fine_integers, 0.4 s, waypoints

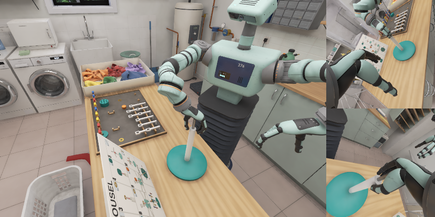R 524 43 222, 0 0 -100, -42 91 0, 31, tips 12 18 104, 18 61 106, 4 61 106. L 503 297 308, 1 1 -100, -47 88 0, 81, tips 13 10 103, 18 -89 104, 3 -90 105. Base. Camera 935 231 647, -61 -51 -60, -66 75 2
52374,4275,22214,6789,-30650,21,3052,1230,1782,10449,1759,6090,10581,368,6098,10557,50306,29681,30772,-7602,30372,71,8060,1269,1042,10328,1779,-8906,10425,343,-8955,10524,0,0,0

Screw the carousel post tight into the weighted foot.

52308,4095,22240,6788,-30639,31,2594,1230,2082,10449,1759,5590,10581,368,5798,10557,50250,29490,30855,-7598,30366,105,8060,1268,1034,10331,1783,-8904,10426,343,-8953,10525,-4,-5,0
